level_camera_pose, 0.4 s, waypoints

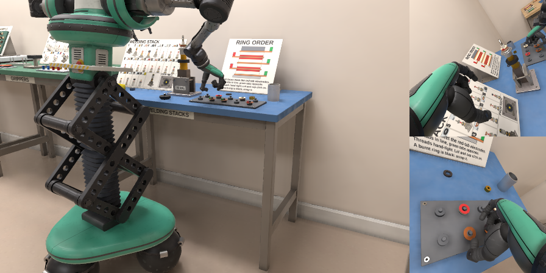R 32 250 1461, -5 99 13, 92 0 39, 26, tips 16 18 107, 17 75 108, 6 44 74, -10 41 66, -21 39 60. L -323 10 1818, 42 91 -6, -90 42 12, 47, tips 15 -4 125, 15 -90 125, 7 -43 74, -10 -40 66, -22 -39 60. Base. Camera 1049, 0 30 95, 100 1 0
R508562615495599513592500539026t500500500i500500500m500500500r500500500l500500500 L419502704542591494410542512047t500500500i500500500m500500500r500500500l500500500 B500500500

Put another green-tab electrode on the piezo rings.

R508572615495599513592500539020t500503499i500494499l500499500 L419502705542591494410542512048l501500499
